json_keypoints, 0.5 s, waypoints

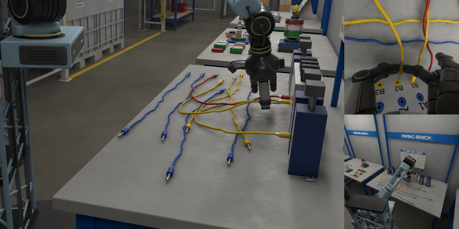R 777 -151 887, 24 22 -95, 19 94 27, 6, tips 0 -17 158, 30 94 176, 0 13 159, -30 95 176. Base. Camera 368 -1426 1293, 9 94 -33, 100 -8 4
{"arm": {"points": [748.6, -177.8, 1000.8, 774.4, -163.4, 883.7, 779.5, -138.5, 890.9], "thumb": [0.0, -17.1, 157.5], "index": [30.3, 94.5, 175.9], "middle": [0.0, 12.5, 159.0], "ring": [-30.3, 94.7, 176.3]}, "base": [0.0, 0.0, 0.000]}

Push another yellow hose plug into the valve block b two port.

{"arm": {"points": [761.4, -180.5, 990.4, 789.0, -162.9, 874.5, 792.8, -144.1, 880.0], "thumb": [0.0, -3.4, 149.5], "index": [30.3, 95.3, 176.0], "middle": [0.0, -8.5, 146.0], "ring": [-30.3, 94.6, 176.3]}}
